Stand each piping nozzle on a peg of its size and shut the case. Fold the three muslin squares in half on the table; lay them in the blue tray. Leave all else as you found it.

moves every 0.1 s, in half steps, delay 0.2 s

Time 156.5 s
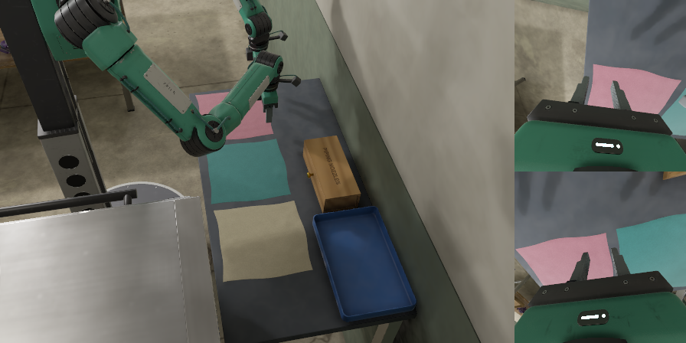C548 R507792577500600500517500402042e458735494 L499792627500600500518500402043e449679684

R496500501e524484515
Re546460506
R500500500499498498500e559442502
Re561436506
R498498501e558434511
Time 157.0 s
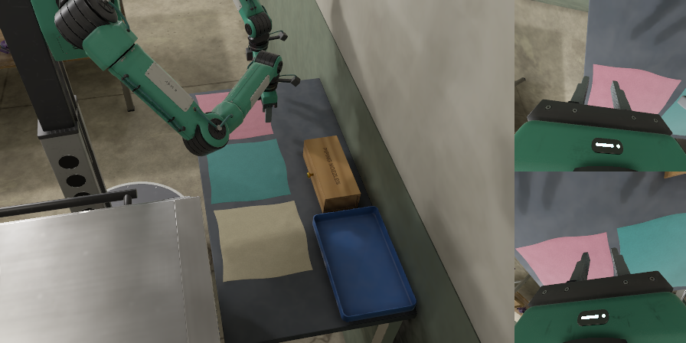C548 R507792577500600500518500402042e465728492 L499792627500600500518500402043e449679684

Re554434516
R498498501e551436521
Re548436526
R498500501e543438530
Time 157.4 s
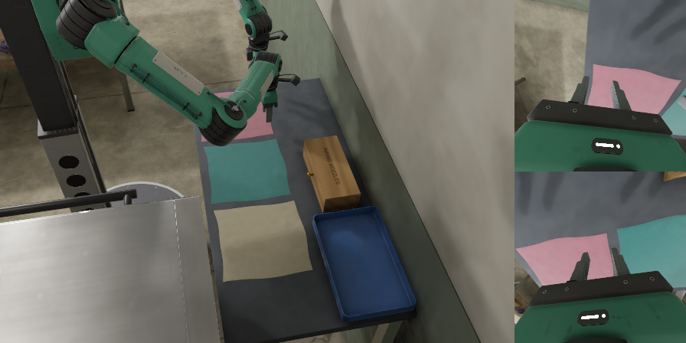C548 R507792577501600500518500402042e476713490 L499792627500600500518500402043e449679684

R497498503503500501500e541436535
Re541432542
Re536436547
Re531442551
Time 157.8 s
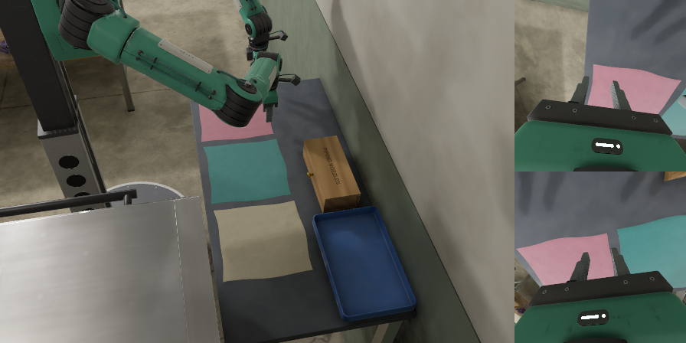C548 R507792577500600501517501402042e485697494 L499792627500600500518500402043e449679684

R496500501e527444557
R496500501500498500500e524444562
Re521444565
R494500502e515450567
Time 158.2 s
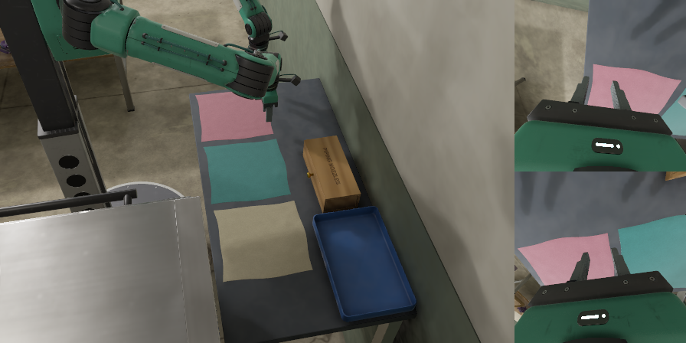C548 R507792577500600501517501402042e491681502 L499792627500600500518500402043e449679684

R494498502e510454570
Re506466563
Re501494544
hold
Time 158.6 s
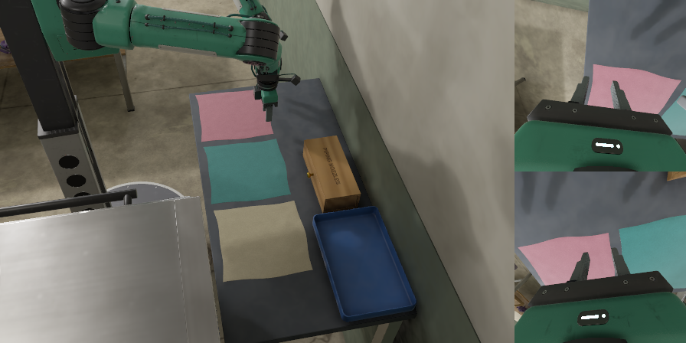C548 R508792577500600501518501402042e494667515 L499792627500600500518500402043e449679684

hold
hold
hold
R497504499 L496504499
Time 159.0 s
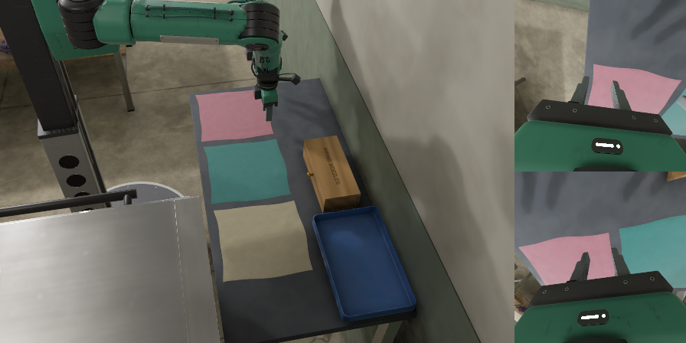C548 R507792577500600500518500402042e494666517 L499792627500600500518500402043e449679684

R498510501e497542497 L496510499
R498518501e496556493 L497518497
R500526500e494558500 L499526496
R503534501e491566499 L500534494
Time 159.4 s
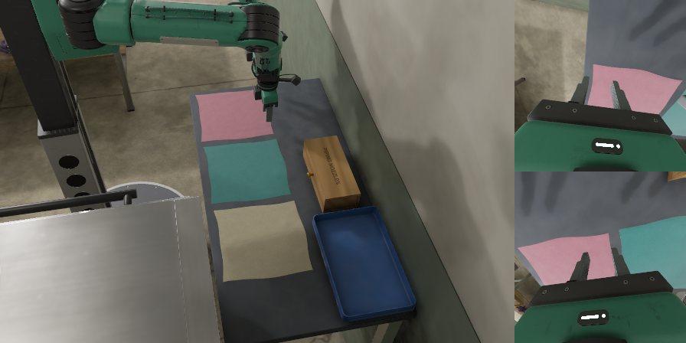C548 R508794578500600500518500402042e494670515 L499794627500600500518500402043e449681683

R503540501e489576497 L500540494
R500542500e486578496 L498542494
R503536501e484574503 L498536494
R500530500e485562507 L498530494
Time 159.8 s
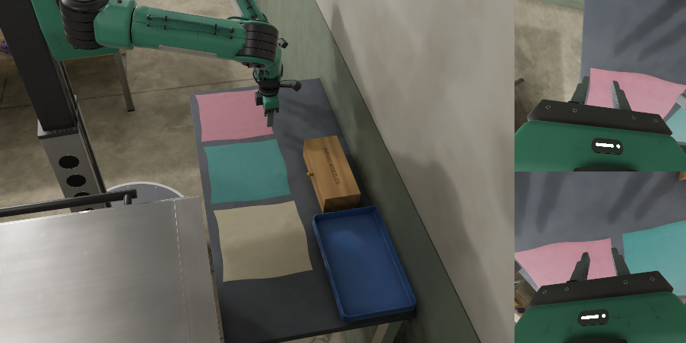C548 R509801578500600500518500402042e492681513 L500801625500600500518500402043e449687679

R498522501e486552509 L499524496
R498516501e489544510 L497516499
R500510500e490536509 L496508499
Re493528511 L496504499
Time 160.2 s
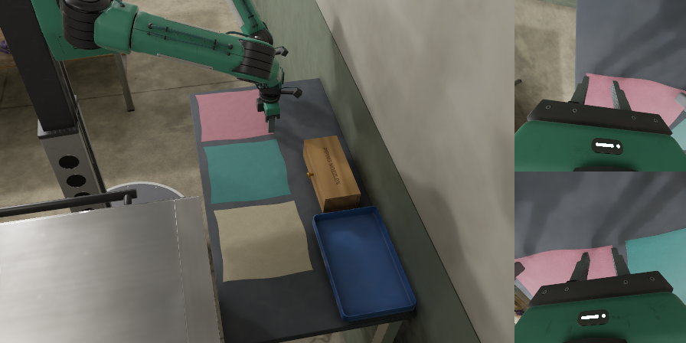C548 R510807579500600501518501402042e490688511 L500808624500600500518500402043e449691677

hold
hold
R496500499
hold
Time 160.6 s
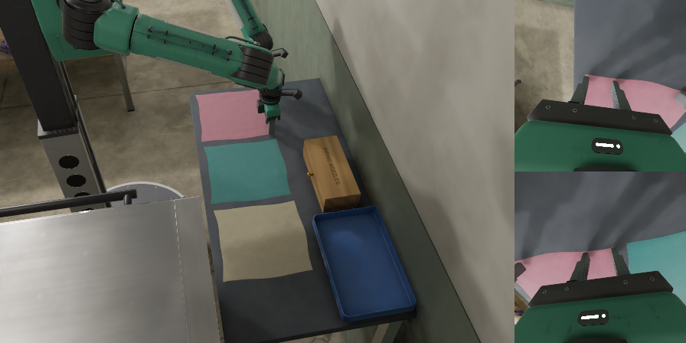C548 R510808579500600501518501402042e490690511 L500808624500600500518500402043e449691677

R496502499 L498502501
R496506499 L498506501
R496506499 L496506499
R497506499 L496506499
R497506499 L496506499
R496506499 L496506499
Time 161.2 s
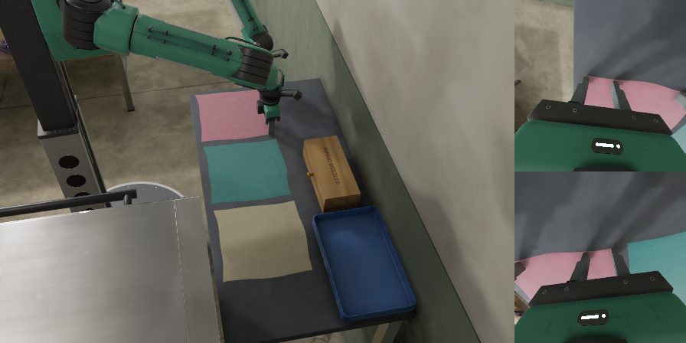C548 R510809579500600501518501402042e490691511 L500810624500600500518500402043e449692676

L496506499
hold
hold
R496508499500500500500
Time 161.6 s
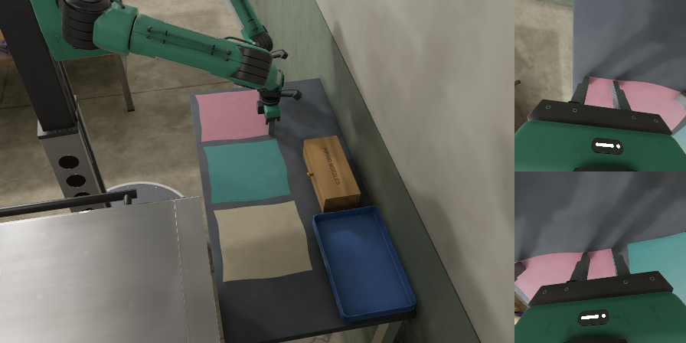C548 R510809579500600500518500402042e490691511 L500810624500600500518500402043e449693676

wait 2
R496506501500500500494 L497506499501500502493
R496506501500500500490 L497506497503500501490
R495508504500500500490 L497506497502500499490
R494508502500500500490 L496506499502500499490
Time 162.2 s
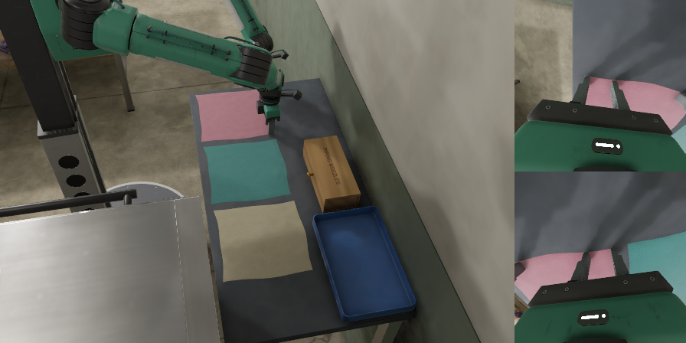C548 R510809579500600500518500402031e490691512 L500810623500600500518500402030e449693675

R495506504 L496506499
R495506504500500500494 L496506499502500499495
hold
R495508504500500500493 L496506499500500500494
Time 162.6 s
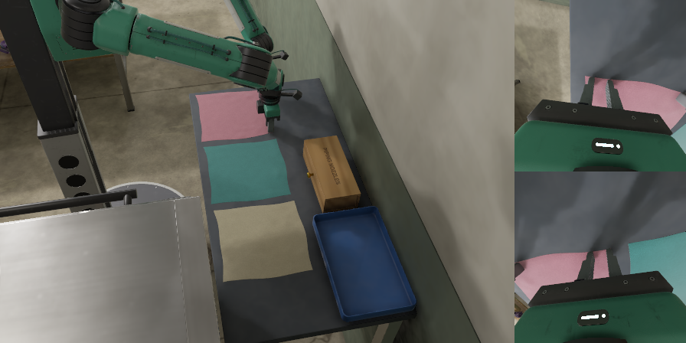C548 R510809579500600500518500402019e490691512 L500810623500600500518500402018e449693675

R494508506 L497506499
R494506506502500499495 L497506499502500499496
R494506506 L497506497
R496508506500500500495 L497506497500502500495
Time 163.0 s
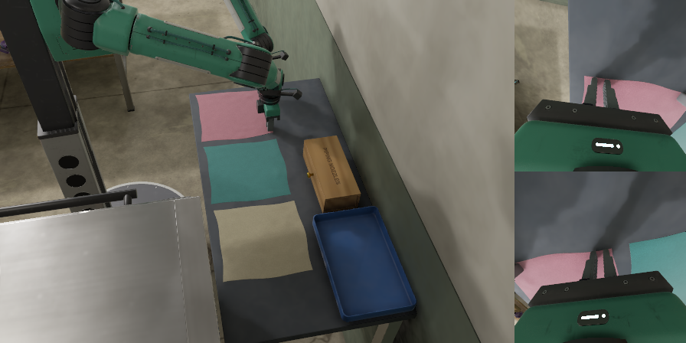C548 R510809580500600500517500402006e490691513 L501810623500600500518500402007e449693675

R494508506 L497506497
R494506506
L497506497
hold
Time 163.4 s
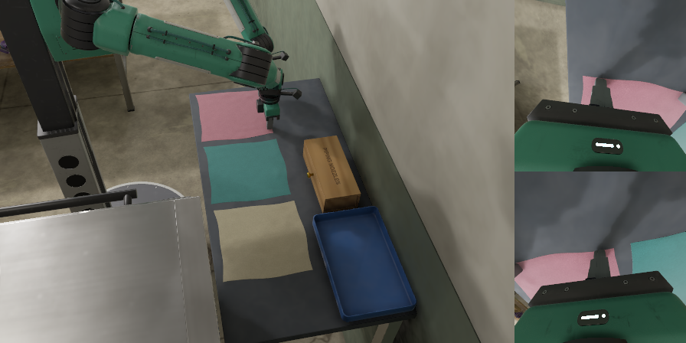C548 R510809580500600499517499402000e490691513 L501810622500600500517500402000e449693674

hold
R495502504 L497502497
R495498504 L497496497
R494492502 L497492499
R496486499 L496488499
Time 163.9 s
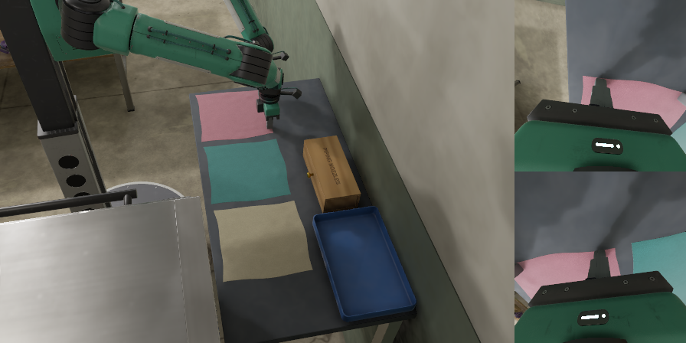C548 R510809581500600500517500402000e490691513 L501810622500600500517500402000e449693675

R496486499 L494486500502498499500
R496488499 L496486499
L497492499500500500500
hold
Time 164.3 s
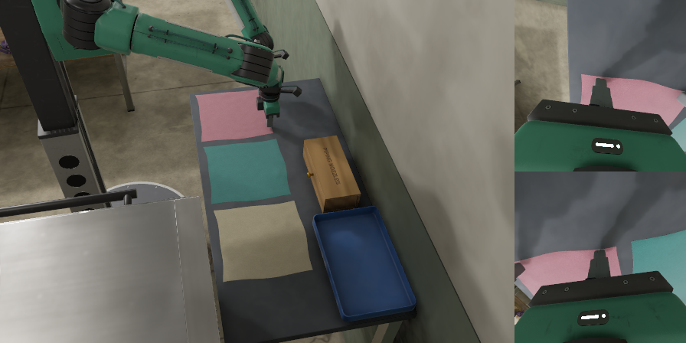C548 R509806581500600500517500402000e490689512 L501807622500600501518500402000e450691675

hold
hold
R496500499500502500506 L496500501500504500506
R495498497500506500509 L494500502500508500509
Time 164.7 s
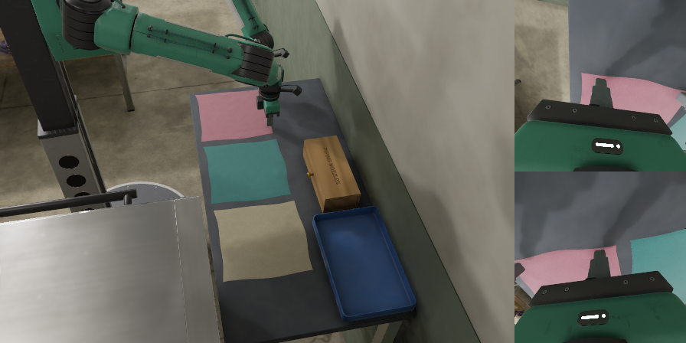C548 R510806581500600500517500402000e490689512 L501807622500600500518500402000e450691676

R494498496500512500500 L492500501502512499500
R494500496499518498511 L492500501502518499511
R492500494499524498500 L490498501500524500500e502510487
R491498492500530500512 L489498504500530500512e501508489
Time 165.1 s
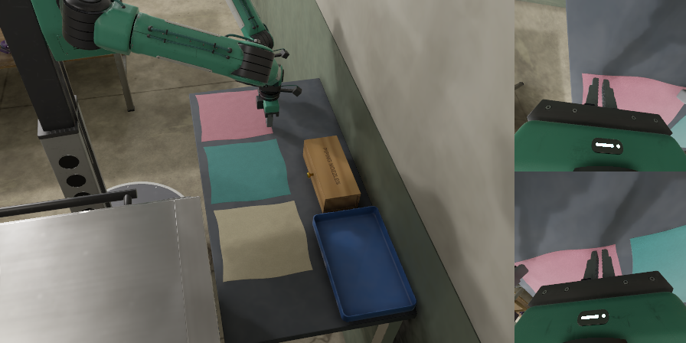C548 R509806581500600500511500401018e490689511 L500807622500600500510500401018e449691676

R491496490500534500500 L489498504500534500500e501512489
R491498490500536500512 L487498504502536499512
R489498491500538500500 L487496504502538499500
R489498491500538500513 L487496504501538502513
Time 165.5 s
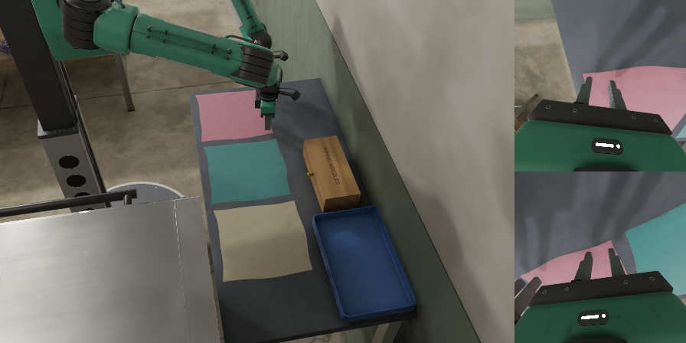C548 R508805579500600500484500401043e490689509 L498806623500600500483500401043e449689677

R491498490499538498500 L487498504501538502500
R491498490500538500512 L487498504500538500512
R489498493500538500500e497510509 L487498504502538499500e501508491
R489498493500538500512 L487500504502538499512e496516495
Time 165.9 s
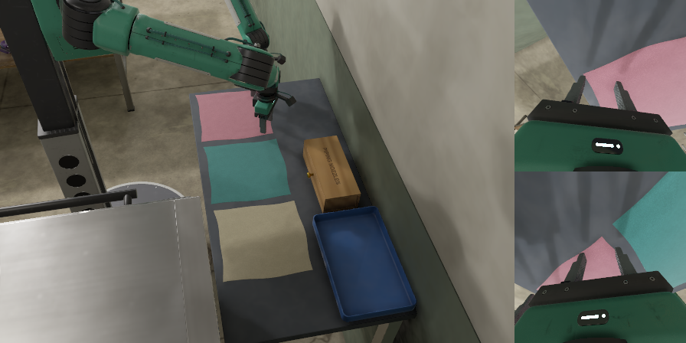C548 R506804577500600500455500410068e490689506 L496805624500600500455500411068e449688679

R490498495500536500500 L488502502500538500500
R489502493498536501500 L486504502501536502500
R490504495498538501500 L487502500500536500500
R488504495500538500505 L487504498500538500505
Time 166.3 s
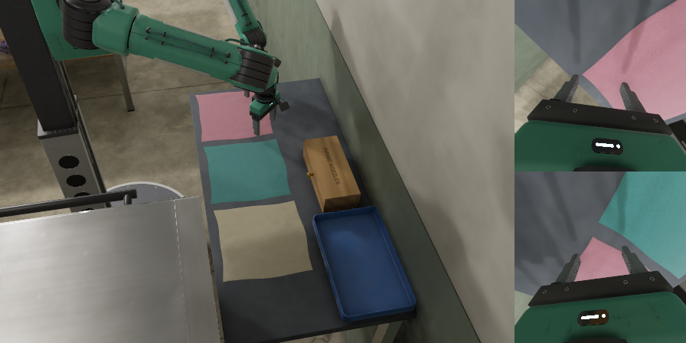C548 R505804576500600500432500427080e490689505 L494806625500600500431500427080e448688681

R486506496499538498500 L489506497502538499500
R486508496499536498500 L488508495502538499500e493534492
R487510498500536500500 L488510495500536500500
R487508500500536500504 L489510497500534500504
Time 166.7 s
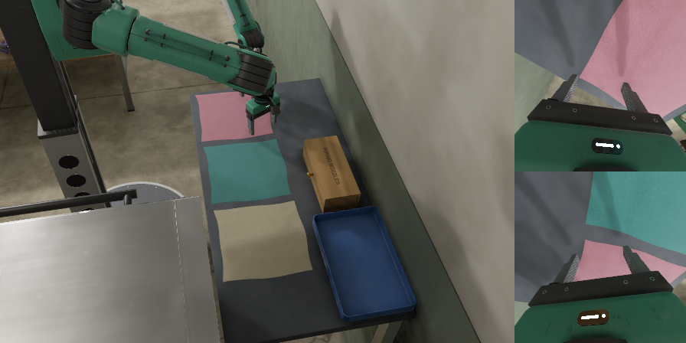C548 R503805575500600500415500447085e489691503 L493806624501600500415501447085e447690681

R490506501500532500500 L491508499500532500500
R489508499500526500500 L491506497501528502500
R491506499500520500500 L492506496502520499500
R491504499500516500500 L493504498502516499500
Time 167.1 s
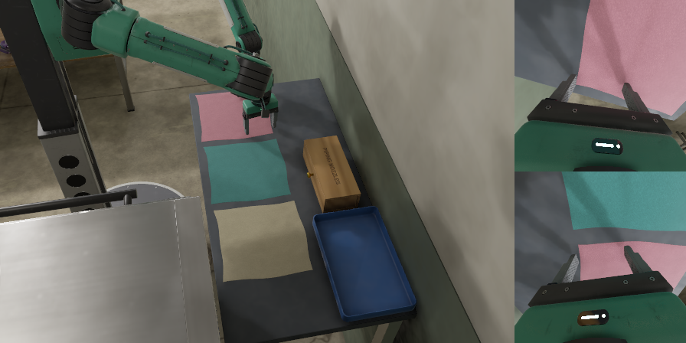C548 R501807575500600500404500472089e488693503 L491808624500600500404500473089e447692681

R494502500500512500500 L494502500500512500500
R496502499 L496502499500506500500
R496502499499502498500
hold
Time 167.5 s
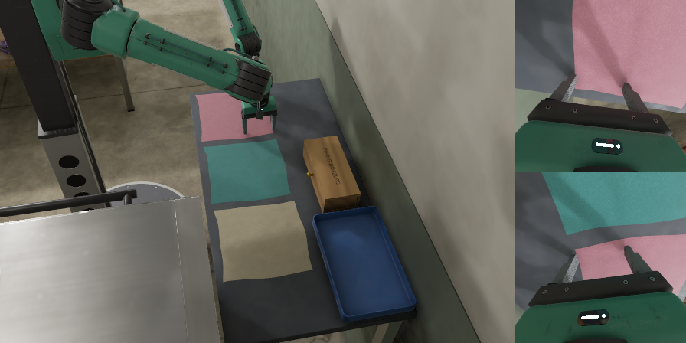C548 R501808575500600500402500481089e488694502 L490809623500600500402500481089e447692681

hold
R497500499498500501500
Re500506521
R496500499500500500500
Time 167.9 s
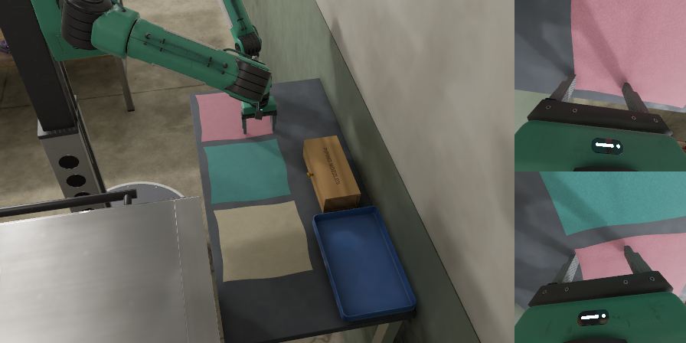C548 R500808575500600500402500482089e488694503 L490809623500600500402500482089e447692681

hold
hold
R497504499 L496502499
R497506499 L496506499
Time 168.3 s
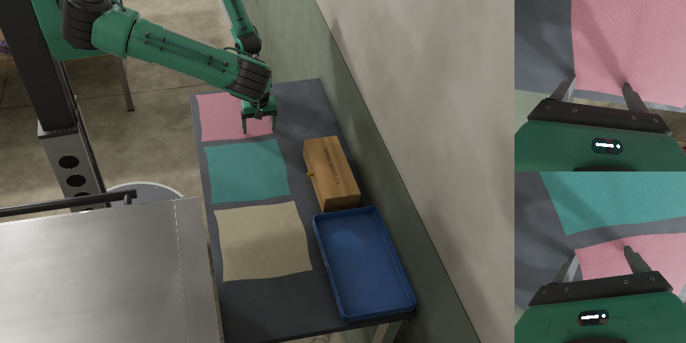C548 R500808575500600500402500482089e488693503 L490809623500600500402500482089e447692681

R496506499 L496506499
R496506499 L498506501
R497506499
R497506499 L496506501
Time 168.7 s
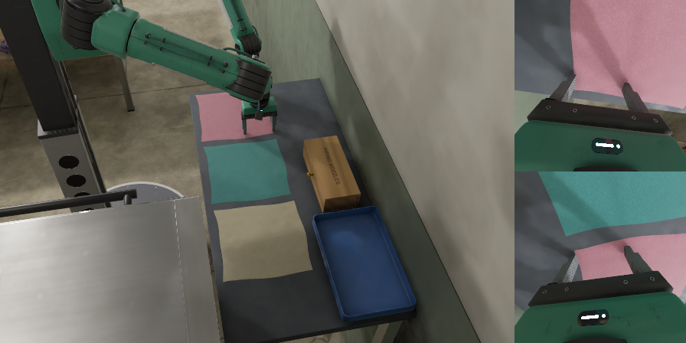C548 R500809575500600500402500482089e488694503 L490810623500600500402500482090e447692681

R497508499
hold
R497508499 L496508501
hold
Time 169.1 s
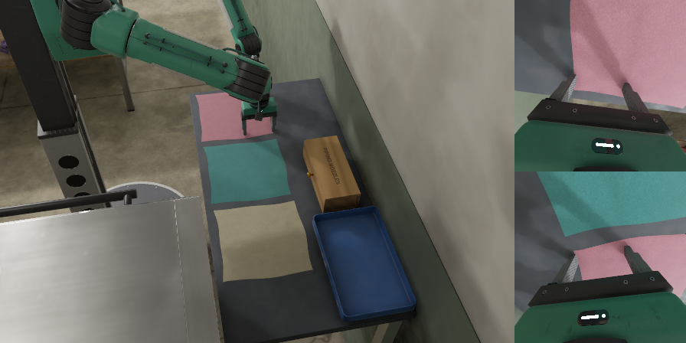C548 R500809575500600500402500482089e488695503 L490810623500600500402500482089e447693680

hold
R497508499500500500495 L498508501501502497495
hold
hold
L498508501
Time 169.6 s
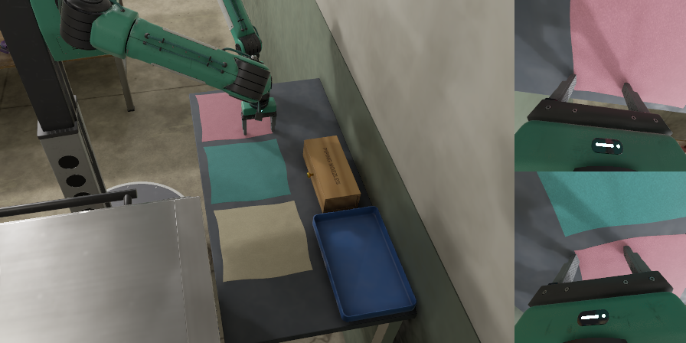C548 R500809575500600500402500482085e488695504 L490810623499600500402499482085e447693680

R497508499500500500493 L498508501501500497493
hold
hold
hold
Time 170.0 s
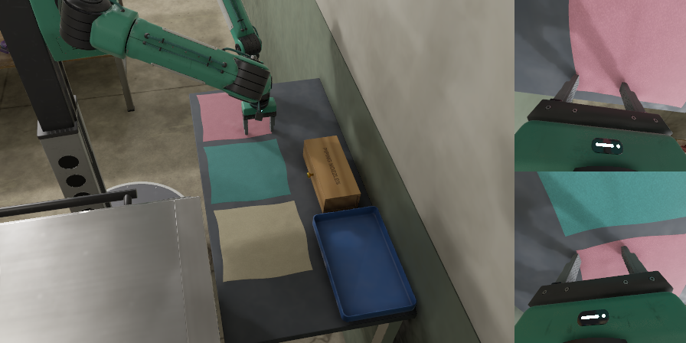C548 R500809575500600500402500482079e488695504 L490810623499600500402499482079e447693680

R497508499500500500493 L499508503499500498493
hold
L498508501501500497500
hold
R495508497500500500493 L498508501501500497493
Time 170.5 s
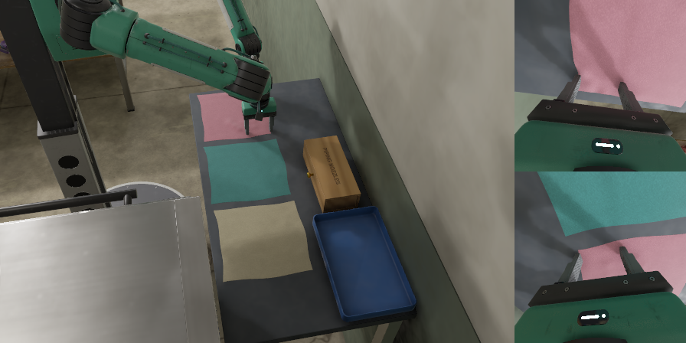C548 R501809575500600500402500482073e488695504 L490810623499600500402499482073e447693680

hold
hold
hold
R497508497500500500493 L499508503501500497493
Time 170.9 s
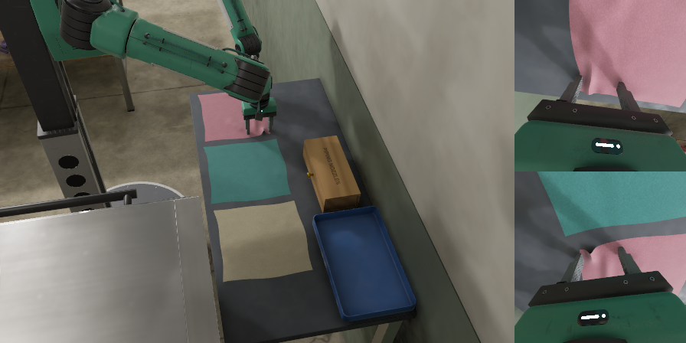C548 R500809575500600500402500482067e488695503 L490810623499600500402499482067e447693680

hold
hold
hold
R497508497497500499494 L499508503501500497493
hold
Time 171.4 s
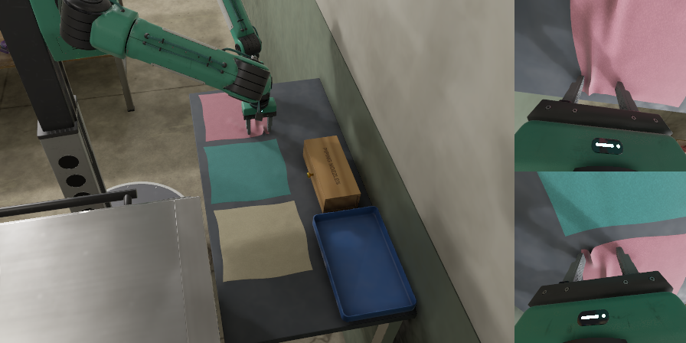C548 R500809575500600500402500482060e488695503 L490810623499600500402499482061e447693680

R497508499500500500500
hold
hold
hold
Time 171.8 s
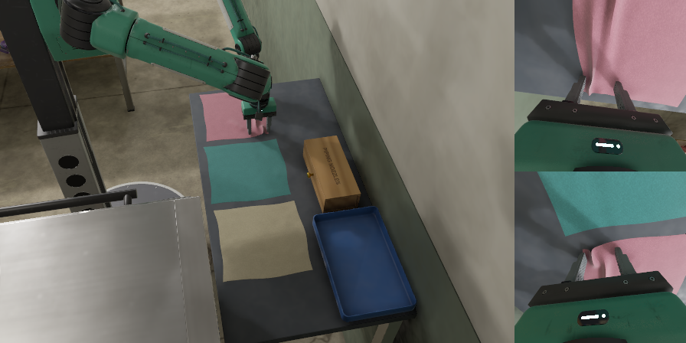C548 R500809575500600500402500482055e488695504 L490810623499600500402499482055e447693680

R497508499500500500492 L499508503499500498492
hold
L499508503501500497500
hold
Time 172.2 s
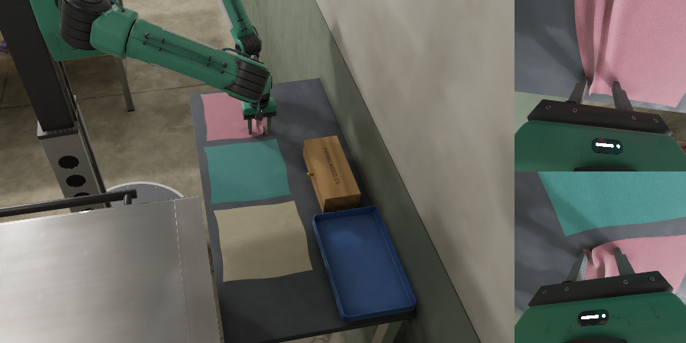C548 R501809575500600500402500482048e488695504 L490810623499600499402499482048e446693681

R495508497500500500492 L499508503501500497492
hold
hold
hold
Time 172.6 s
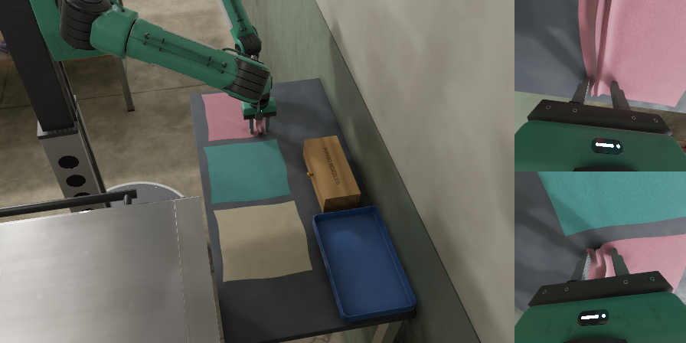C548 R500809575500600500402500482041e488695504 L490810623500600500402500482041e447693681

R497508497500500500493 L499508503501500497493
hold
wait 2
R497508497497500499492 L499508503501500497492
hold
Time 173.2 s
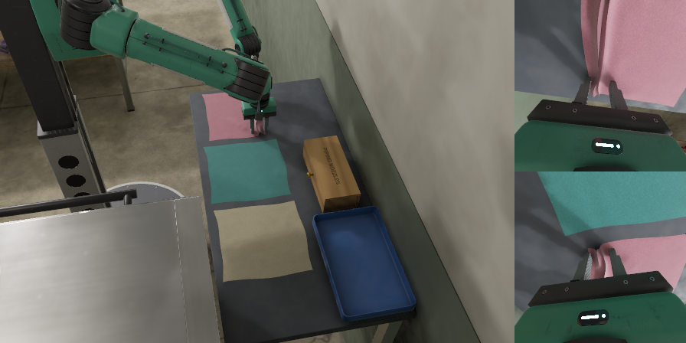C548 R500809575500600500402500482028e488695503 L490810623500600500402500482028e447693681

R497508499500500500500
hold
R497508497500500500493 L501508502500500500492
hold
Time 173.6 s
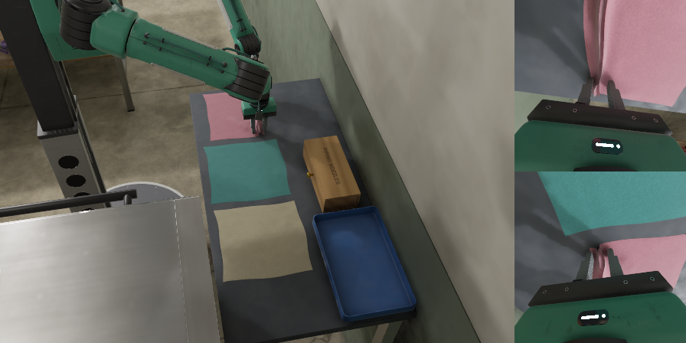C548 R500809575500600500402500481027e488695504 L490810623500600500402500482028e447693681

L499508503501500497500
hold
R497508497500500500492 L498508501501500497493
hold
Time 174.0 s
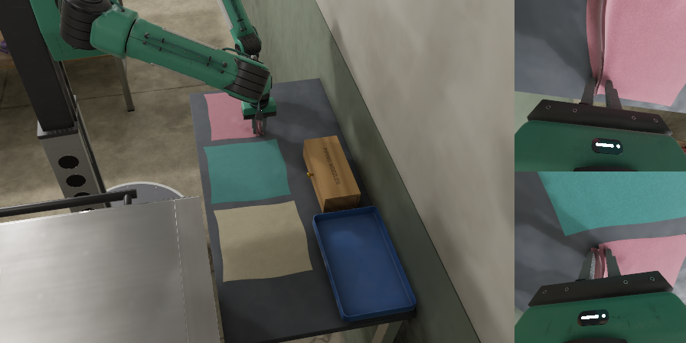C548 R500809575500600500402500481021e488695504 L490810623500600500402500482020e447693681

hold
hold
R497508497500500500494 L499508503500500500494
hold
R495508497
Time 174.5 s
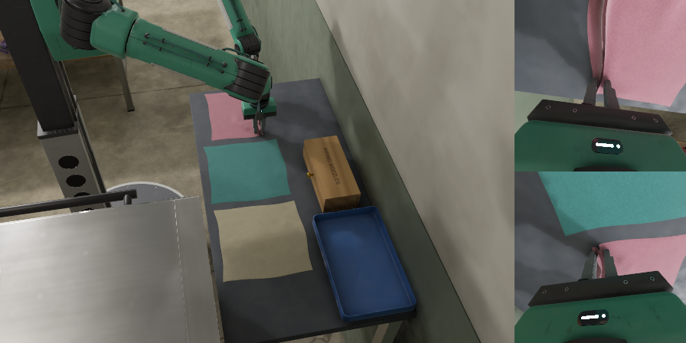C548 R501809575500600500402500481008e488695503 L490810623500600500402500482007e447693681

hold
L496508501501500497495
hold
hold
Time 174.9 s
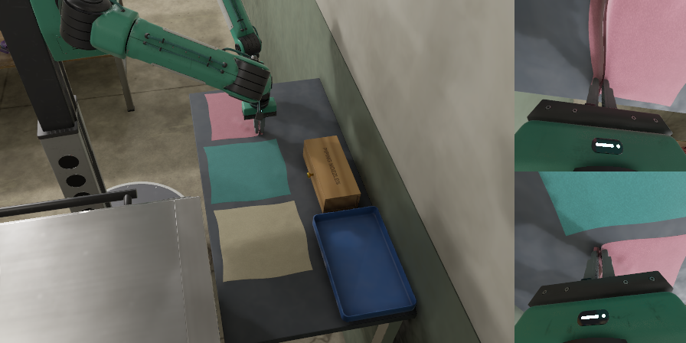C548 R501809575500600500402500481008e488695503 L490810623501600500402501482003e447693681

hold
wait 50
R495502497 L496502501
R495498497500502500522 L496498501501500502527
R495494497 L496494499
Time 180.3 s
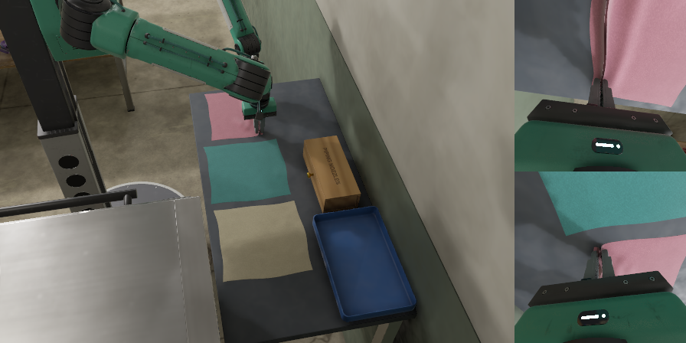C548 R501809575500600500402500481008e488695503 L490810623501600500402501482003e446693681

R496490499500500500540 L496490499500500500540
R496488499500498500528 L494488500499500498540
R496490499 L496490499500500500540
L496496501500500500535
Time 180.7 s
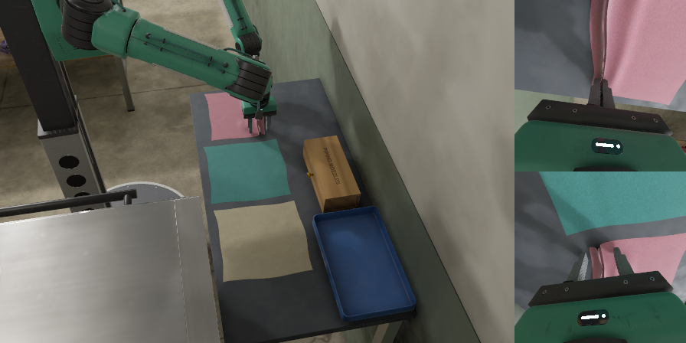C548 R500807575500600500402500481058e488693502 L490808623500600500402500482023e446691682

hold
hold
hold
hold
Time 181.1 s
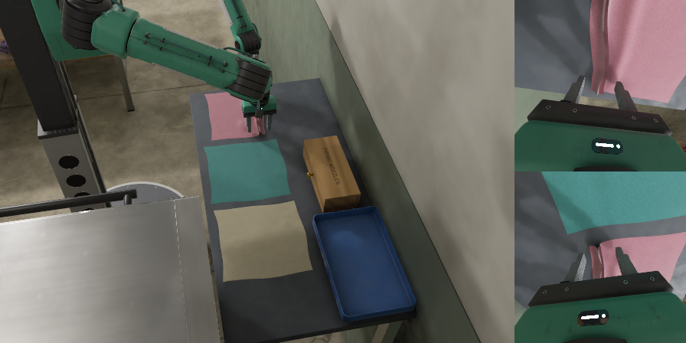C548 R500806575500600500402500481058e488693502 L490807623500600499402500482058e446691682

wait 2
R495500497497502499478 L493500498502500499478
R491500499 L491500497
R487502498 L484500497
R484504497 L480502498501500502500
R487508498 L485508499
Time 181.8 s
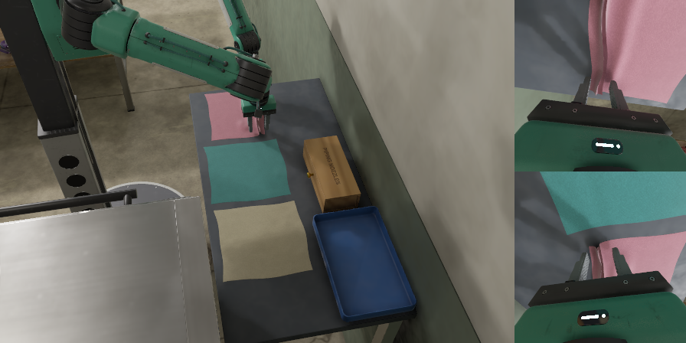C548 R500806575500600499402500482036e488693502 L489807623500600500402500482036e446691682

R493512498 L493514498
R497512499 L497512499
R497508499 L498508501
R496504499
